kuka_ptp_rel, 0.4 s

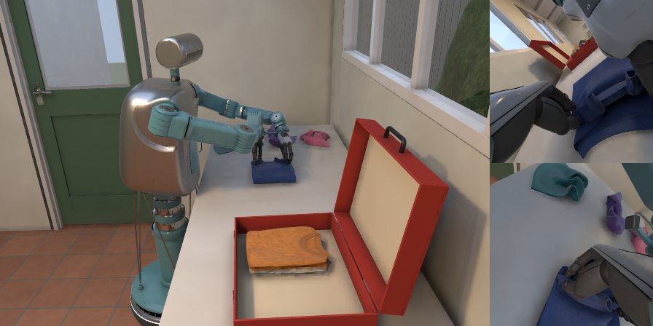R joints 80 -10 -87 77 65 -75 10, 402 149 34, -8 -33 -94, 23 91 -34, 2, tips 16 39 123, 21 56 125, 4 56 124. L joints 60 45 -60 83 112 -49 -64, 548 150 33, 9 -33 -94, -25 91 -34, 1, tips 17 -41 123, 23 -57 126, 5 -57 125. Torso joints 239. Base. Camera 419 -1607 749, -4 92 -38, 100 2 -5

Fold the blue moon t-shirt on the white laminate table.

R: PTP_REL {A1 1.08, A2 -0.57, A3 -1.39, A4 -0.92, A5 1.35, A6 1.30, A7 0.26}
R: GRIP(0.0)
L: PTP_REL {A1 -0.29, A2 0.10, A3 0.21, A4 -0.48, A5 0.42, A6 -0.26, A7 -0.80}
L: GRIP(0.0)
